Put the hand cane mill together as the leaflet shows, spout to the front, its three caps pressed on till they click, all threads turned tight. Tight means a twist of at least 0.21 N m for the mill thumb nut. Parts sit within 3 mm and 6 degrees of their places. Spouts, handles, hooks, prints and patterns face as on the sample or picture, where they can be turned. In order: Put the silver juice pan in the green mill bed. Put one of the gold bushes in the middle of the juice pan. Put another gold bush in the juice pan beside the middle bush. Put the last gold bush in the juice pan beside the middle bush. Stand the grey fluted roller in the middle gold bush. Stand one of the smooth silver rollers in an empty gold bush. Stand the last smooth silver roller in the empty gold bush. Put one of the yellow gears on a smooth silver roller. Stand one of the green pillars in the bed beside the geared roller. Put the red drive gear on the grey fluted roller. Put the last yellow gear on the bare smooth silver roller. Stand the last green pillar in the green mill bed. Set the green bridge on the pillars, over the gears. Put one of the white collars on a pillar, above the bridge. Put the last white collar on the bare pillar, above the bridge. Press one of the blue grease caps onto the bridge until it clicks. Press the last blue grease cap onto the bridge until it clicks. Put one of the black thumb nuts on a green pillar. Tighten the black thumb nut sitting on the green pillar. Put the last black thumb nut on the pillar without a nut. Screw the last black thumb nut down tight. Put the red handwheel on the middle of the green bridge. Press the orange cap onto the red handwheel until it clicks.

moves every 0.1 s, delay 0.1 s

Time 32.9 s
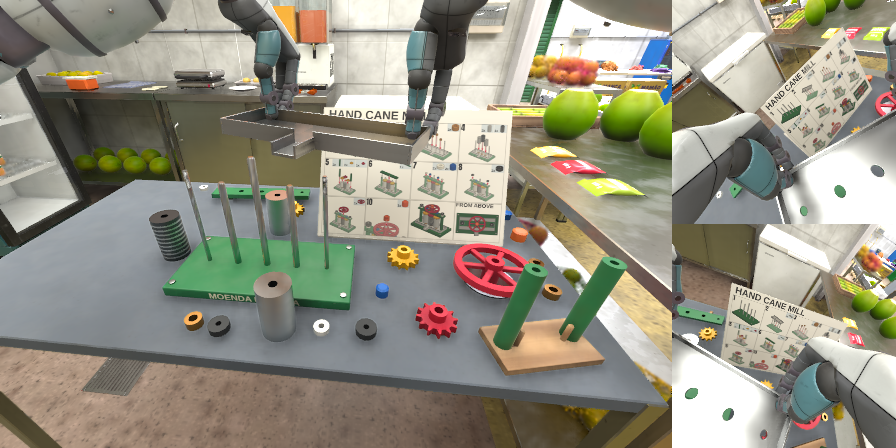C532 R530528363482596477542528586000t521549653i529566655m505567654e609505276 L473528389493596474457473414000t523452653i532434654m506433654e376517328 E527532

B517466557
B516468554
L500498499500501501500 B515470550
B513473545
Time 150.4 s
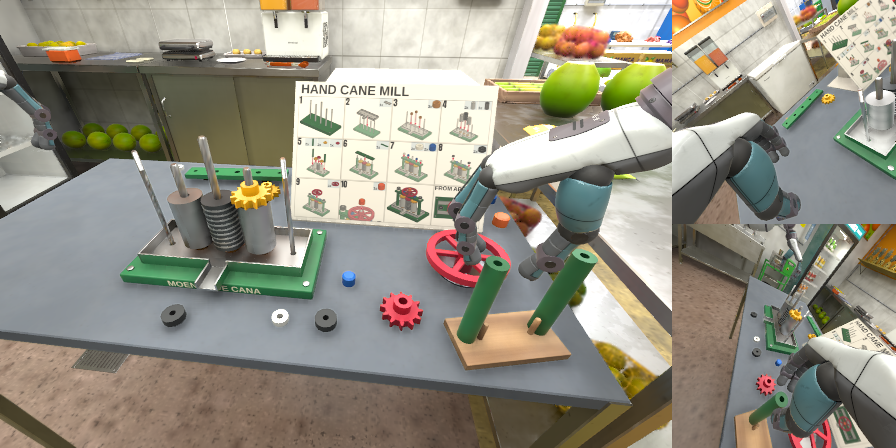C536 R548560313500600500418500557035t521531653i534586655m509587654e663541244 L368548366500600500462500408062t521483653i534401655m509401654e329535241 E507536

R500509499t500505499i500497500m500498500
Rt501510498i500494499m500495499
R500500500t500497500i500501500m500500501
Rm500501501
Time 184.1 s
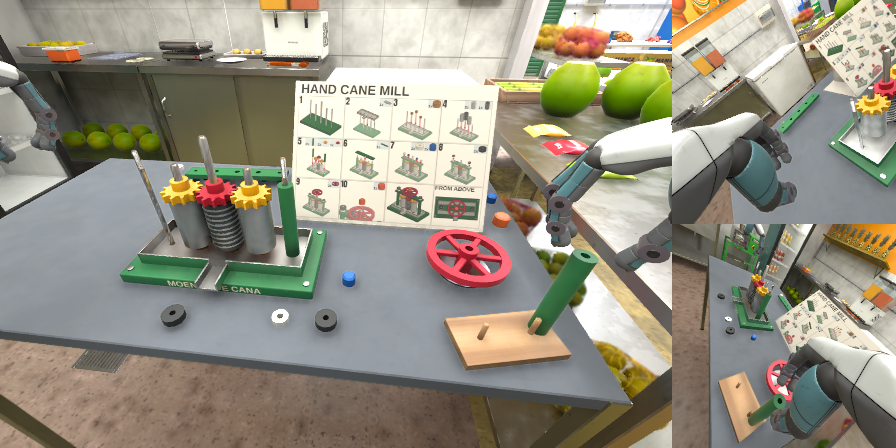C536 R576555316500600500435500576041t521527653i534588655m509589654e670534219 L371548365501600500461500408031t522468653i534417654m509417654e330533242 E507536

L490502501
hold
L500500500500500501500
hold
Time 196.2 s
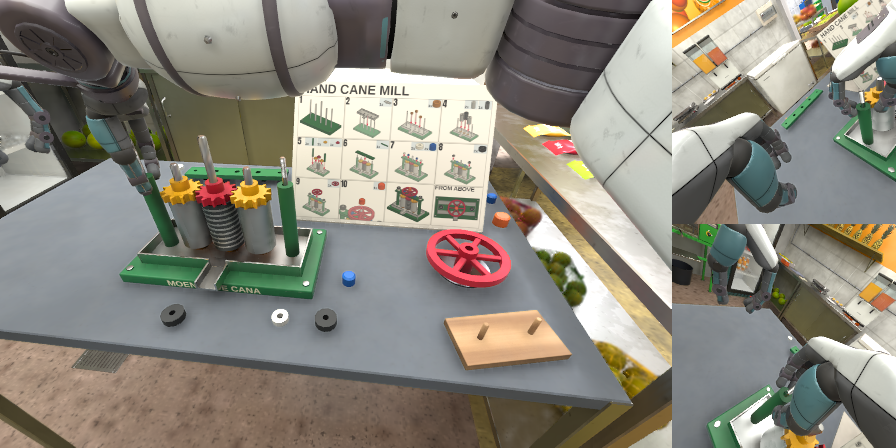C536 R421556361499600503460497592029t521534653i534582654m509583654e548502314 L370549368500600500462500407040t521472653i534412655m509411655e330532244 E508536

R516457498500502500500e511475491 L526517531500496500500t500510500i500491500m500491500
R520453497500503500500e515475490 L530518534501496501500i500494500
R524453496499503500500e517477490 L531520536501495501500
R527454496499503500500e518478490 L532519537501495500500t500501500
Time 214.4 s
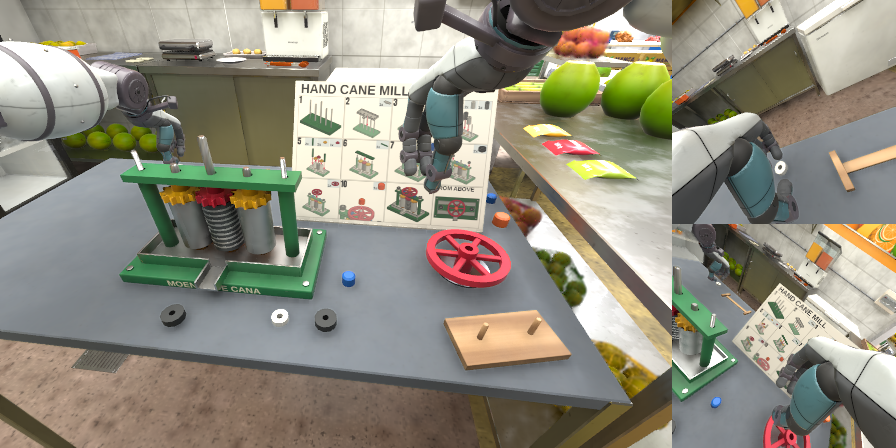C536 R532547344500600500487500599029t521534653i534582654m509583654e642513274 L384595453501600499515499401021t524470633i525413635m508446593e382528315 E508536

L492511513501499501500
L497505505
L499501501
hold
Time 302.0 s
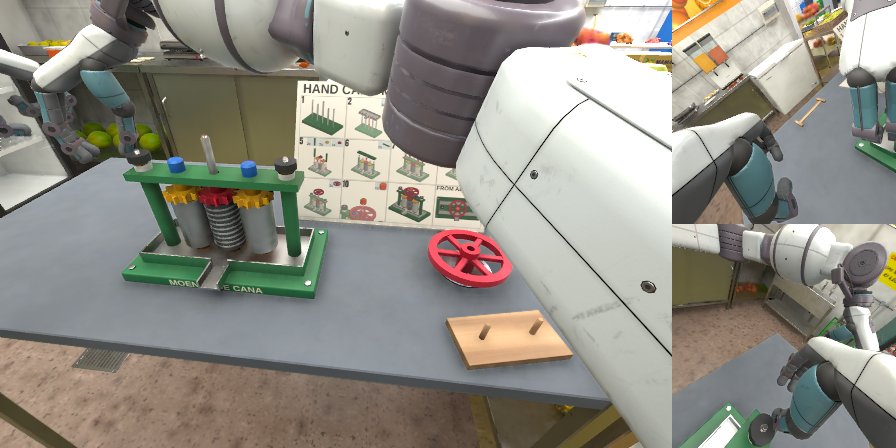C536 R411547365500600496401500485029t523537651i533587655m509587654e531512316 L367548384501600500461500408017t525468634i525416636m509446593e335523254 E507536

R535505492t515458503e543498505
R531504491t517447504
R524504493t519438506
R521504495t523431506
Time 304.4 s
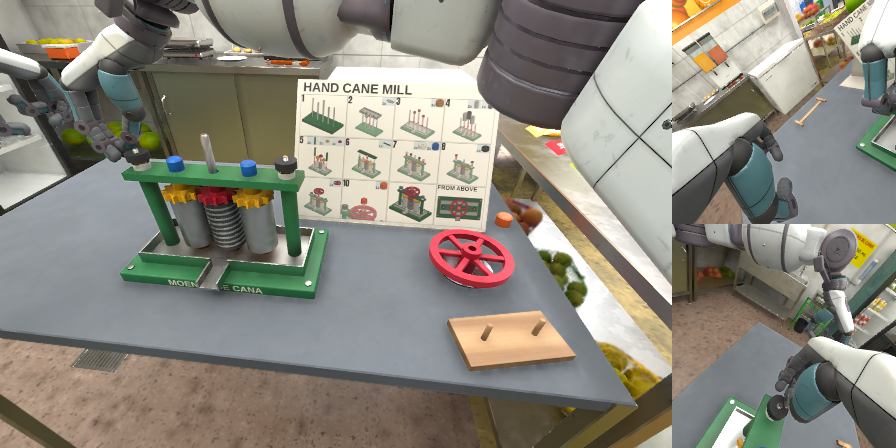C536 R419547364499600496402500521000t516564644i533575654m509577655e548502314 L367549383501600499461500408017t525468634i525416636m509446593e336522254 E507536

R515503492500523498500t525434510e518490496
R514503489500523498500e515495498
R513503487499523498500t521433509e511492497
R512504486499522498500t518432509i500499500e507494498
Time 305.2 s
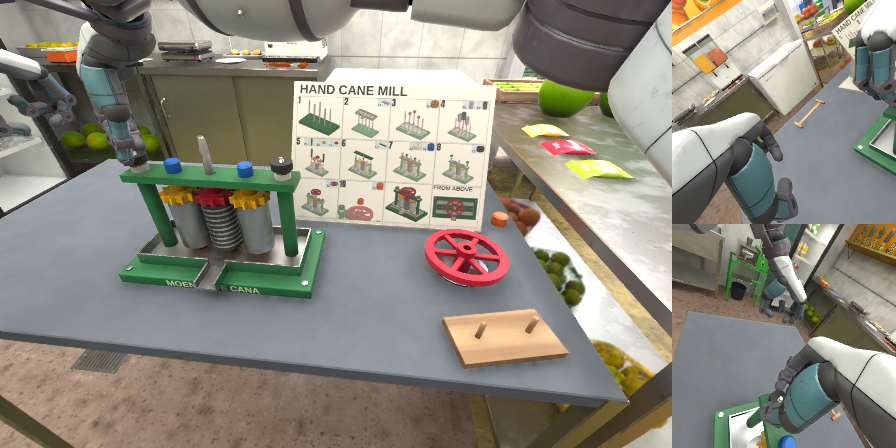C536 R420545363498600496437501578053t543505655i534577655m509579655e548497313 L367547384500600500461500408017t525468634i525416636m509446593e334523255 E508536

R499513500499522497500t480536500i499498500m499495499e486501500
R502511499499523497500t484537499e482496498
R503511498499523497500m500496501e482500499
R502511499499522497500t497508498m500499501e481506501
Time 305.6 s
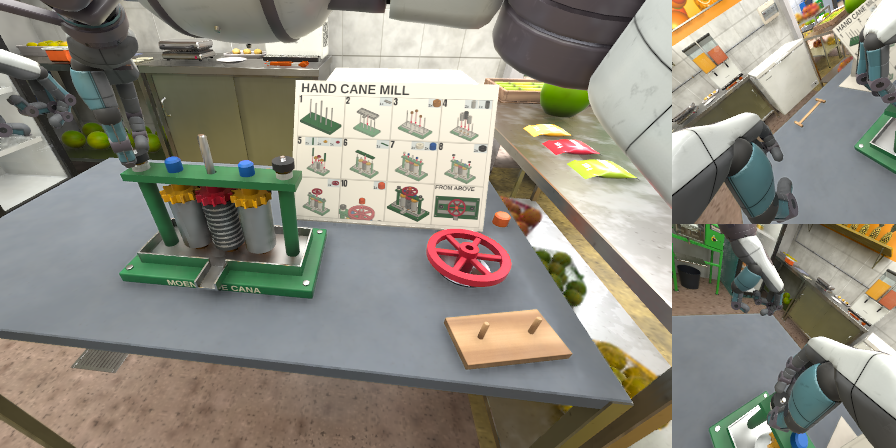C536 R420545363498600496466503594022t523533655i533572654m509578654e543496312 L367548384500600500461500408017t525468634i525416636m509446593e334523255 E508536

R502512501498523497500t500511497i500500501m500496499
R503512501498523497500i500501500
R503511500498523497500i500501500
R503511500498523497500
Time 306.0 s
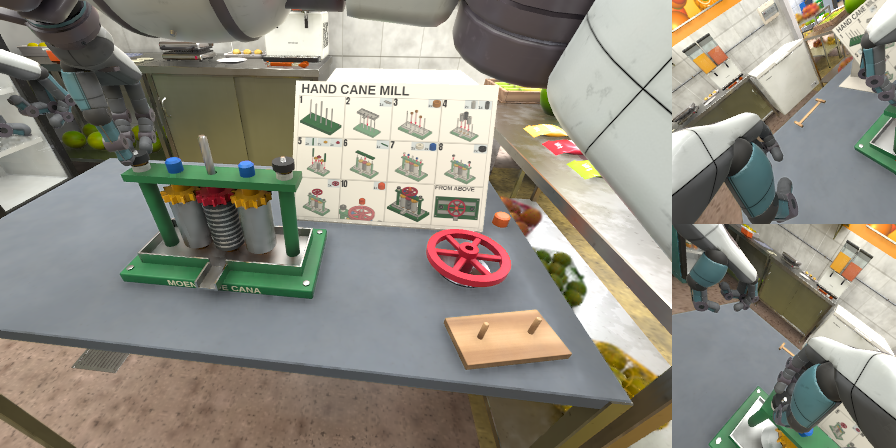C536 R420545363498600497497503600021t518534654i534571653m510580655e534495311 L367548384500600500461500408017t525468634i525416636m509446593e335523255 E507536

R503511501499524497500m499494498e474496493
R504511500499520497500t505512497i499501501m499493498e478497494
R504511500499512498500t505513497e487499497
Rt506513497i499501501m499492498e496502500
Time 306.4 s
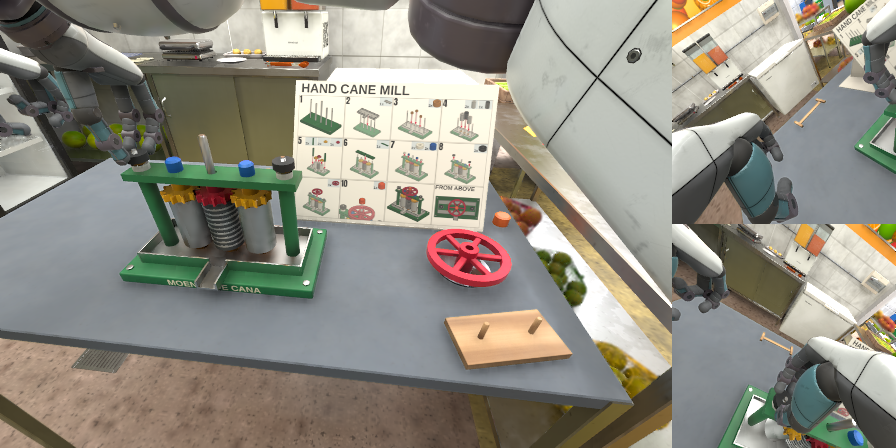C536 R420545363498600497526503597021t516535654i534570652m509581655e526492308 L367547384500600500461500408017t525468634i525416636m509446593e335523255 E508536

Rt506514497i499501501m499491498
Rt506515497i499500501
R501501501500500500500m499491497
hold
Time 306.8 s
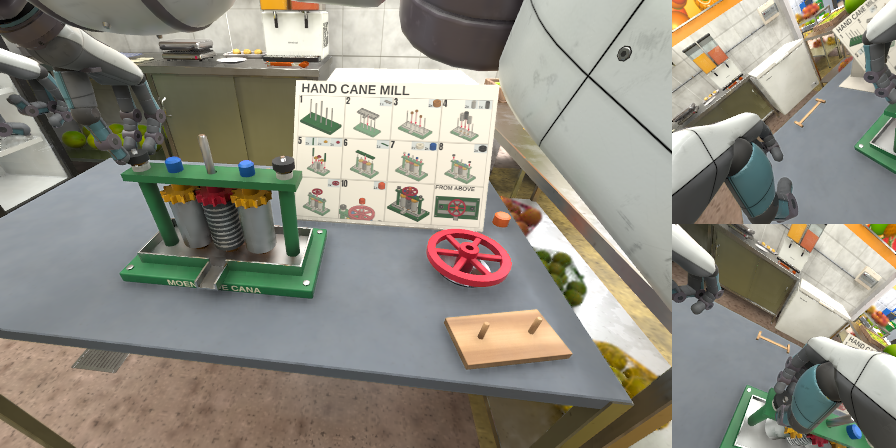C536 R420545363498600497527503596020t516535653i534570653m509581655e526492308 L367547384500600500461500408017t525468634i525416636m509446593e335523255 E508536

Rt506513497
R502503501t504508498i500502500m500494498
hold
R500500500500500500500
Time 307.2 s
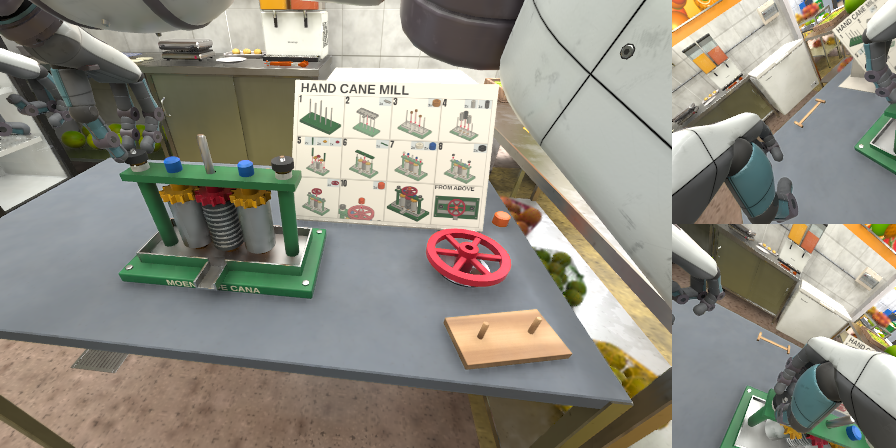C536 R420544362498600497526503596019t517536653i534570653m509581655e526492308 L367547383500600500461500408017t525468634i525416636m509446593e335523254 E507536

R500500500
Rt502507499
Rt503507499i500502501
R500500500500500500500
hold
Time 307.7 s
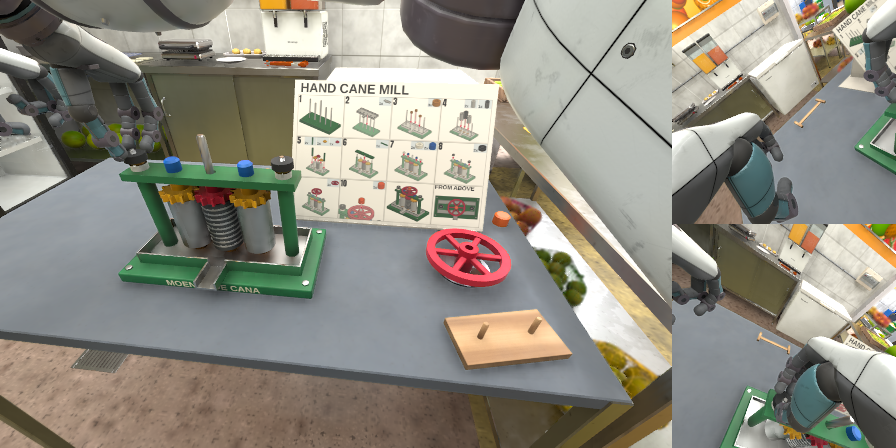C536 R419544362498600497526503597017t519539653i533571653m509581655e526492308 L367547383500600500461500408017t525468634i525416636m509446593e334523254 E507536

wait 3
Rt502503499i500502500
Rt501497500i500507501m500500499
Rt501491500i500513501m500505499
Rt501489501i500513501m500506500
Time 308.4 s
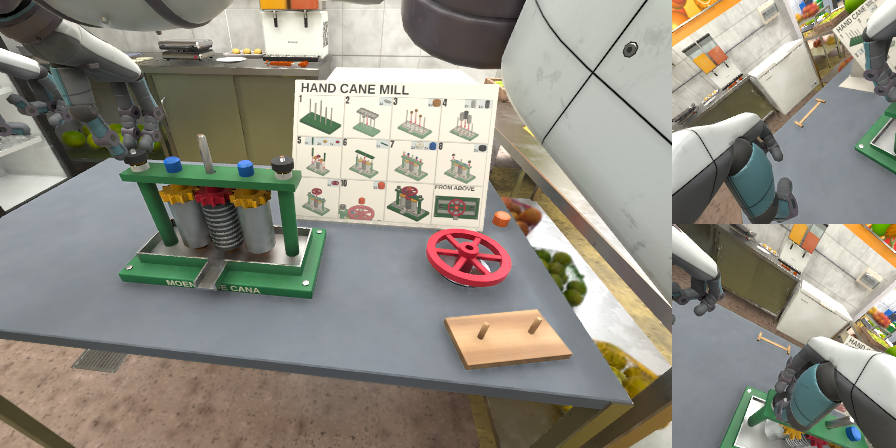C536 R420544362498600497526503597019t520539653i533576654m509581655e526492307 L367547383500600500461500408017t525468634i525416636m509446593e334523254 E507536

Rt501490500m500506500
Rt500495500
Rt500499500m500501500
hold
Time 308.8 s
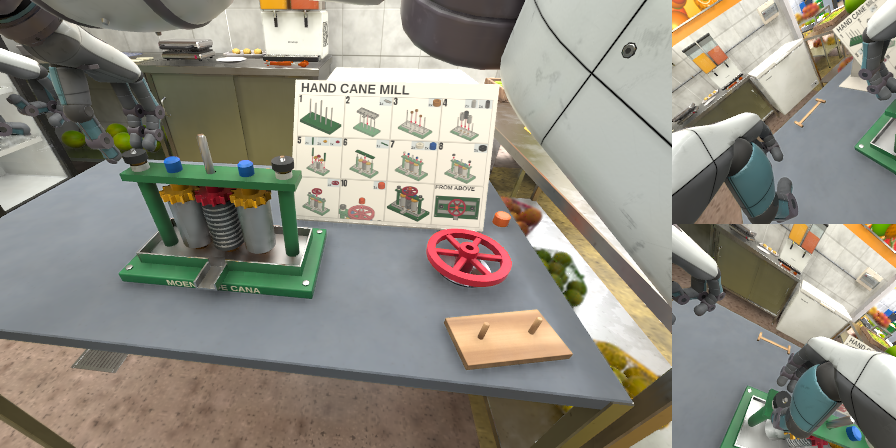C536 R419544362498600497526503597037t521529653i533586655m509587655e526492307 L367547383500600500461500408017t525468634i525416636m509446593e334523254 E507536

hold
hold
R502507500498481499500
R504512500498459500500e544517515
R506510501500448502500e554523517
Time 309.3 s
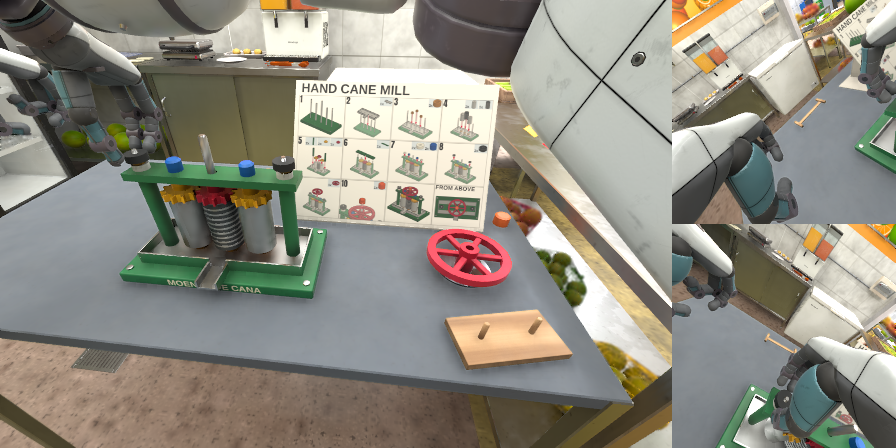C536 R420547362500600495497505600037t521529653i533586655m509587655e534495311 L367548383500600500461500408017t525468634i525416636m509446593e335523254 E507536

R505503501500447504500e548520513
R502500500500451504500e538518509
R500499500500455504500
R499500500500458503500
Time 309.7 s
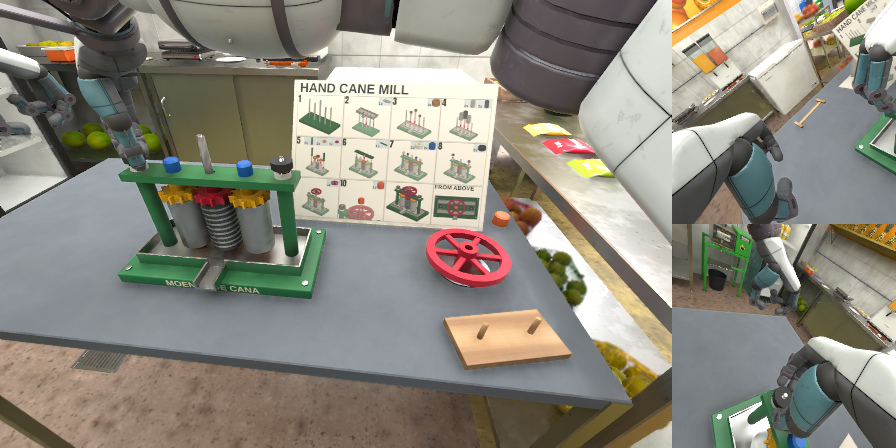C536 R421547362500600496431503572037t521529653i533586655m509587655e550505315 L367547384500600500461500408017t525468634i525416636m509446593e334523254 E508536

R501501502499461503500e505534509 Le500501500
R501501502499462503500e499521505
R501500500500461503500
R500499499500460502500
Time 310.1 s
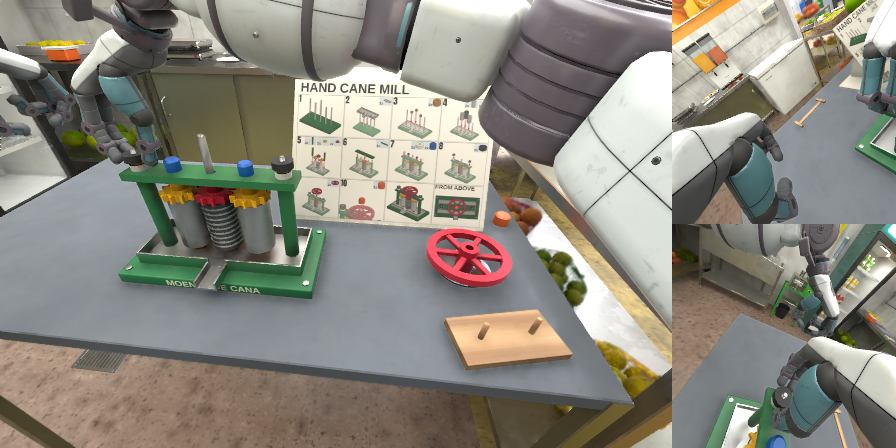C536 R421547362500600496402500522037t521529653i533586655m509587655e549516318 L367548384500600500461500408017t525468634i525416636m509446593e334523254 E507536

R499501501499463502500e470526503
R499501501499477501500
hold
R501499499500499500500
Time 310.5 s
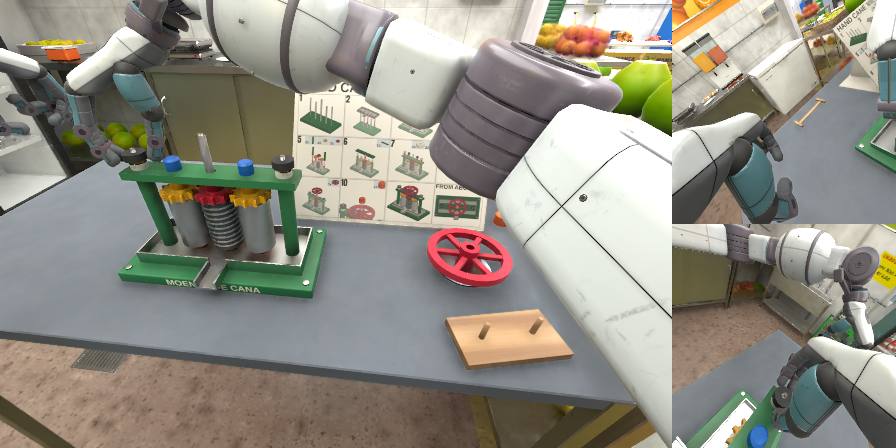C536 R421547362499600496401499487037t521529653i533586655m509587655e541523319 L367547383500600500461500408017t525468634i525416636m509446593e335523254 E507536

hold
Rt500503500i500498500m500498500
Rt500506500i500494500m500494500e501494499
R501500500500499499500t500509500i500491500m500491500
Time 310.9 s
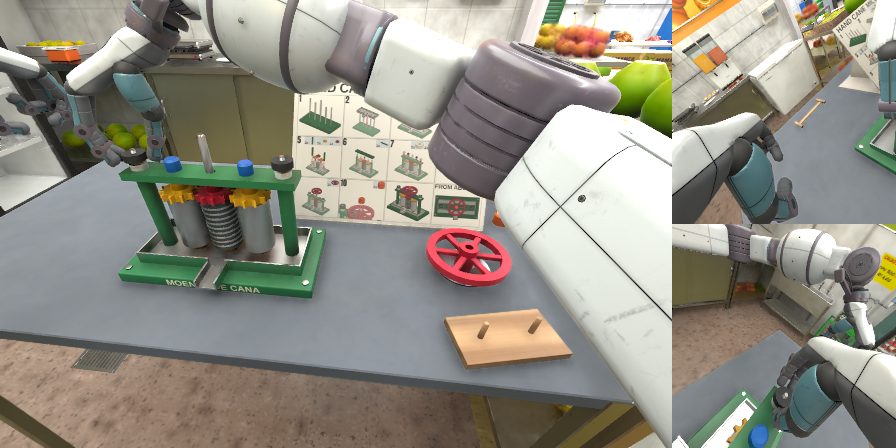C536 R421548362499600496401499487032t521532653i533584655m509585655e541523319 L367548383500600500461500408017t525468634i525416636m509446593e334523254 E508536

Rt500503500i500499500m500499500
Rt501509497i499495498m499497498
Rt503522493i499490496m499491495
Rt504530489i498484495m499486494
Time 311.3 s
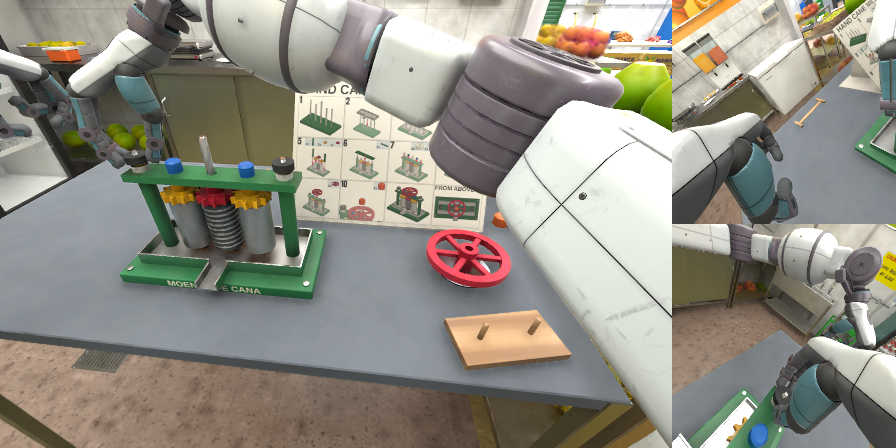C536 R421548362500600496401499486025t521536653i533582654m509581654e541522319 L367548384500600500461500408017t525468634i525416636m509446593e334523254 E507536

hold
Rt503529490i498484495m499486495
R500498499t504529489i498483495
Rt504530489
Rt504531488m500486494
Rt504533487i497482494m500485494
Rt504534487
hold
R500498499500506500500e508489499
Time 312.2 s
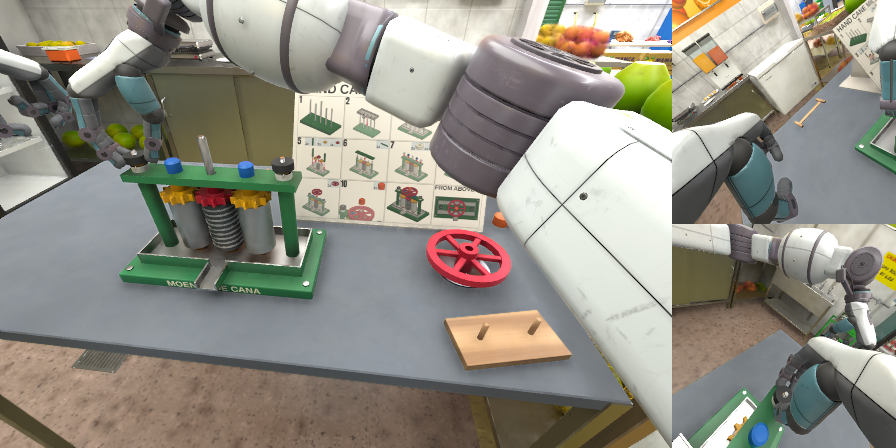C536 R421548362500600496401499486022t521538652i534581654m508580654e541522319 L367548384500600500461500408017t525468634i525416636m509446593e334523254 E507536

R499498499499515500500e517471496
R500499499500520499500e520466494
R500499499500522499500
R500499500500523499500t510534487m499483493e515474493
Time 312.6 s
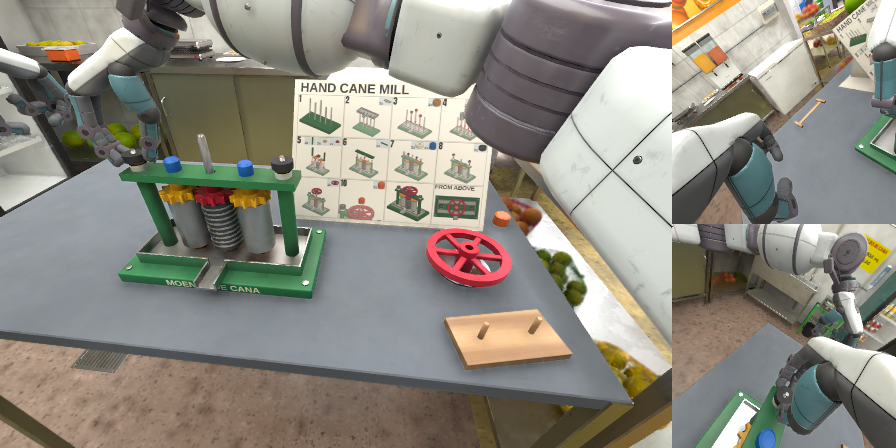C536 R421548362500600495401501512022t515538652i534579654m509581654e548511317 L367548384500600500461500408017t525468634i525416636m509446593e334523254 E508536

R500499501500523499500
R500499501500523499500
R500499502500523499500t517534487e505480493
R501499502501519499500e502488496
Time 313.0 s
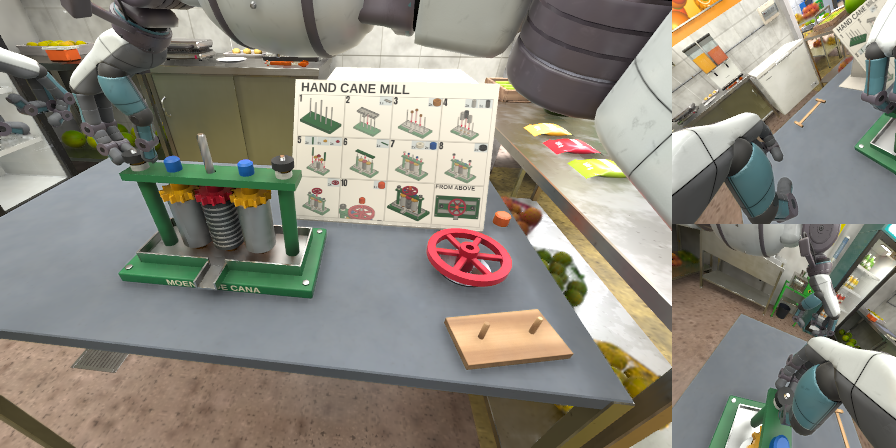C536 R421547361500600495410502544021t512538652i534578654m509581654e552500314 L367547383500600500461500408017t525468634i525416636m509446593e334523254 E507536

R501499502501514499500t519535487
R501499502500510499500
R500500500500499500500t521535486
hold
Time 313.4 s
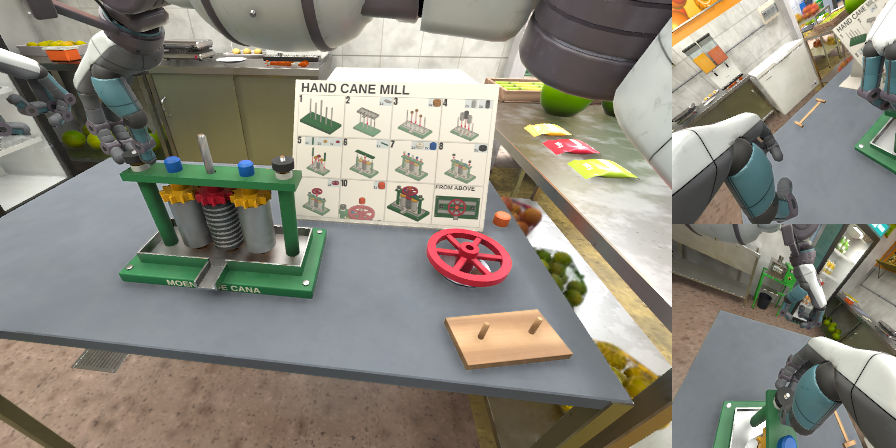C536 R421547361499600495415502552021t512538652i534578654m509581654e552499314 L367547383500600500461500408017t525468634i525416636m509446593e335523254 E507536

hold
Rt521535486
hold
Rt517531489i497486496m499484494
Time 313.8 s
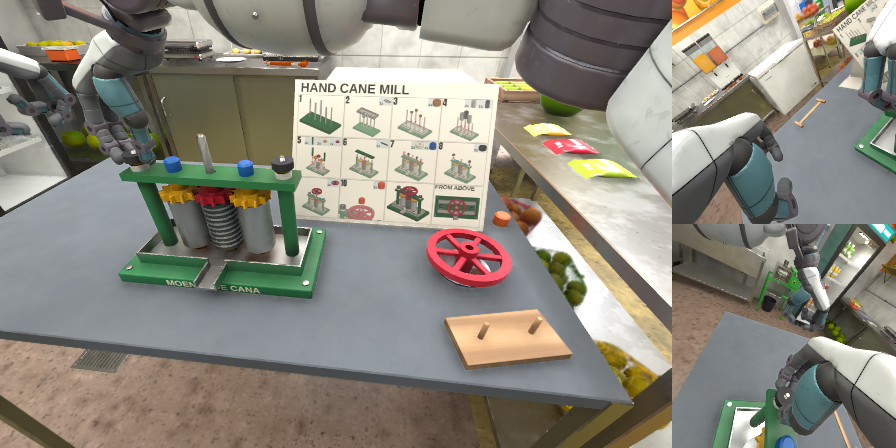C536 R421547361499600495414501550021t513538652i535578654m509581654e552500314 L367547383500600500461500408017t525468634i525416636m509446593e334523254 E507536

Rt509513497i498494498m499493497
Rt500499500i500501500m499500500
R500499500m500501500
Ri500501500
Rt502500500i500501500m500501500
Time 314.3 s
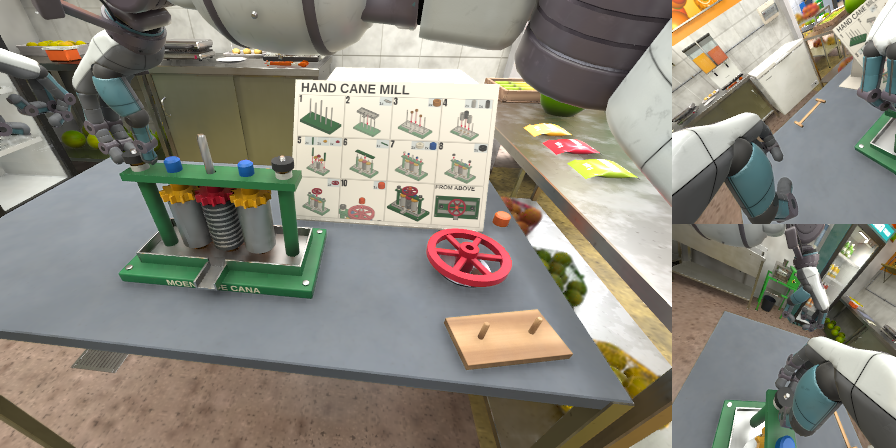C536 R421547361499600495414502551026t511536652i535580654m509583654e552500314 L367547383500600500461500408017t525468634i525416636m509446593e334523254 E507536

Rt502498500i500502500m500502500
R500500500t504493500i500507500m500506500
Rt507492501i499508500
Rt507495501i499505500m500503500
Rt505499501i499501500m500499500
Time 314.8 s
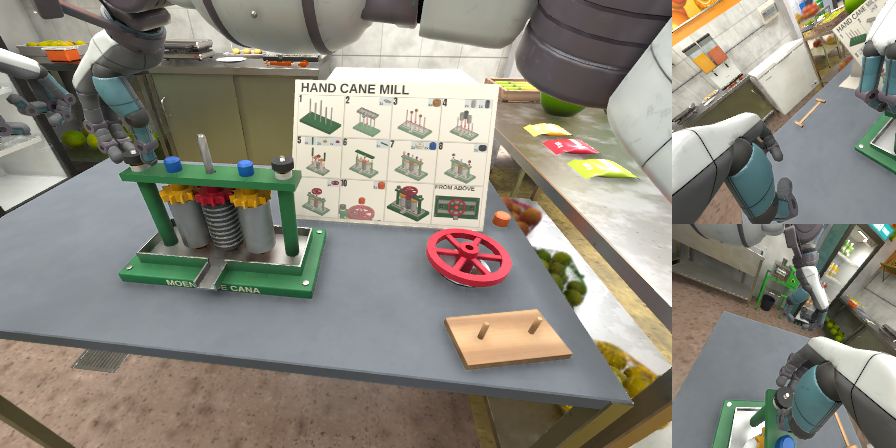C536 R421547361499600495414502551039t517529652i534587654m509588654e552500314 L367547383500600500461500408017t525468634i525416636m509446593e334523254 E507536

hold
Rt502501500
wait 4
R500501500
hold
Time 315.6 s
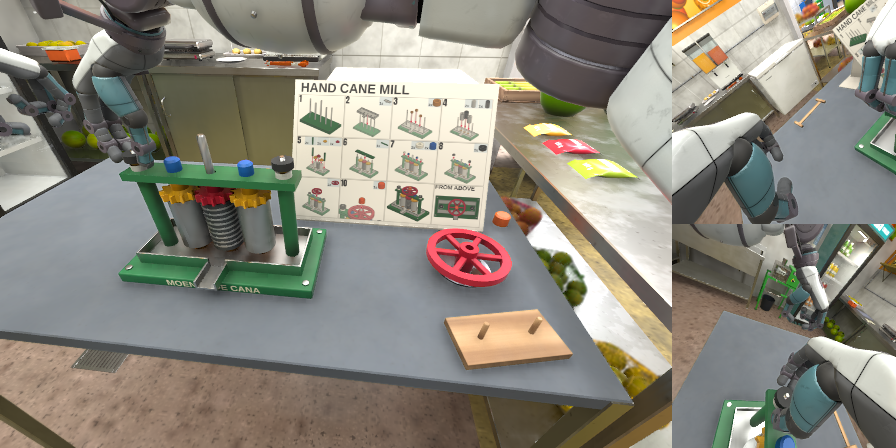C536 R421547361499600495414502551037t521529653i534587654m509587654e552500314 L367547383500600500461500408017t525468634i525416636m509446593e334523254 E507536

hold
hold
R500491500t500495500i500505500m500505500
R503482500500501500500t500491500i500508500m500508500e502490496
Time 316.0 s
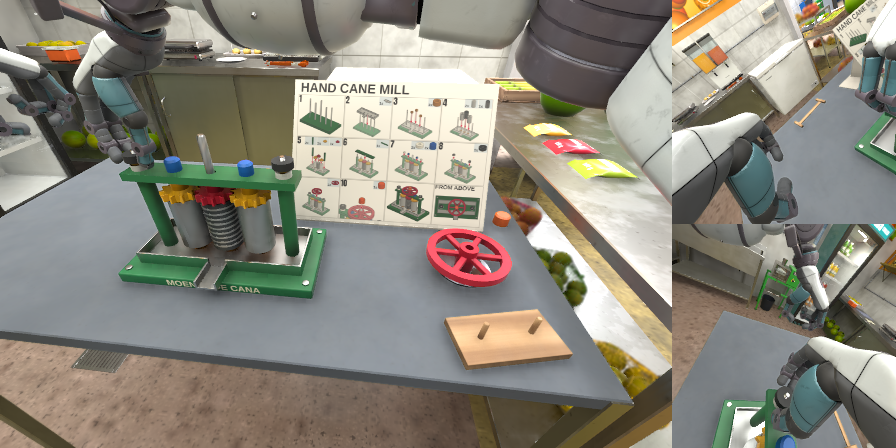C536 R421546361499600495414502552039t521529653i534588654m509588654e552499313 L367547383500600500461500408017t525468634i525416636m509446593e334523254 E507536

R515473498500503500500t500489500i500511500m500511500e513483493
R528468496501504500500t500488500i500511500m500511500e526479490
R538466495501505501500t500488500i500511500m500511500e535480489
R543468494501506501500t500488500i500511500m500511500e539480487
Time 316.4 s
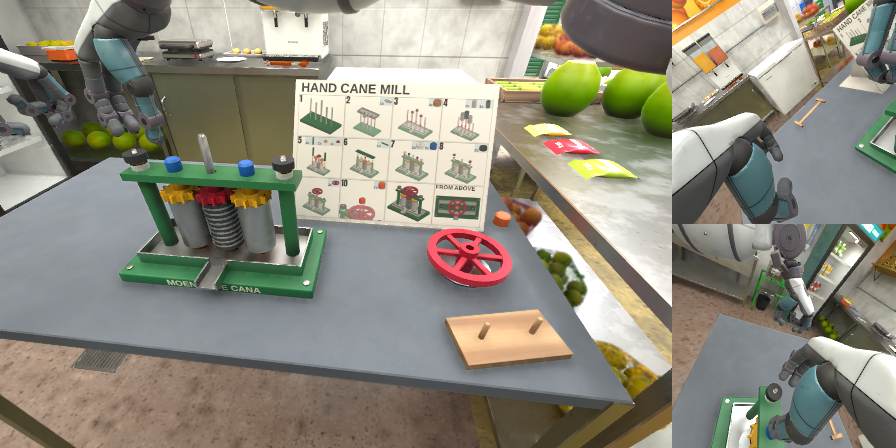C536 R431533360498600497417501556066t521515653i534601654m509601654e562491310 L367547383500600500461500408017t525468634i525416636m509446593e334523254 E507536

R547474494500507500500t500489500i500511500m500511500e543491489
R549480494500507500500t500489500i500511500m500511500e545502492
R552489495500507500500t500490500i500510500m500510500e549503489
R554494494500506500500t500493500e549508489
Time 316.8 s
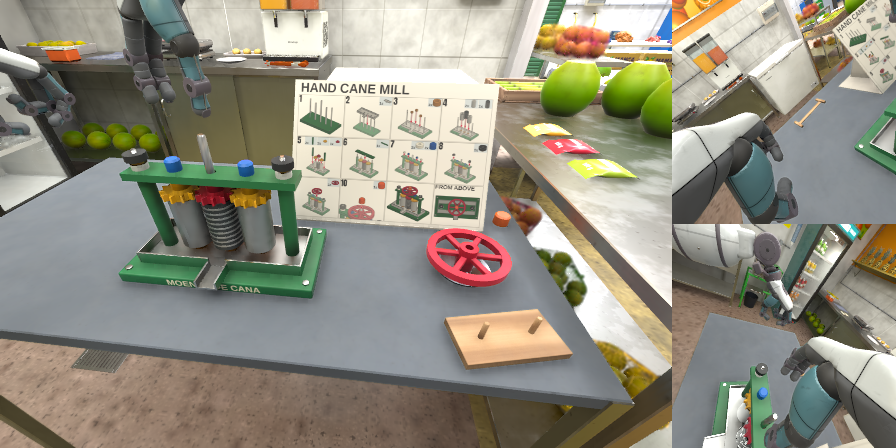C536 R453524357497600498424499565094t521501653i534615654m509615655e582489305 L367547383500600500461500408017t525468634i525416636m509446593e334523254 E507536

R554499493501506500500e548515490
R554501493501507500500e547514487
R554504493500507499500e546509482
R553507493500506499500e545507479
